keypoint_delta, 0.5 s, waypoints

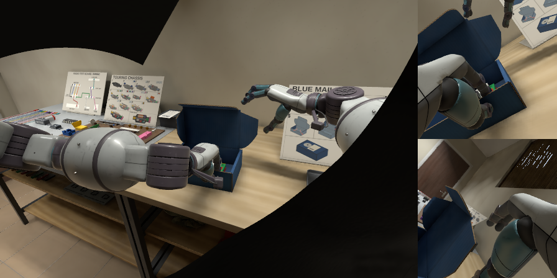R 160 230 661, -50 68 54, -54 -73 42, 104, tips 21 -4 153, 30 120 155, 6 121 155. L -6 374 508, 13 92 37, -29 39 -87, 0, tips 21 -56 149, 32 -72 154, 5 -73 154. Base. Camera 1279, -2 43 90, 100 4 0

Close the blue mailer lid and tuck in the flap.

R464514495507499515517485525t500498500i500502500m500502500 L500512502497501498498501498t503480491i497521491m501510496 B500500500
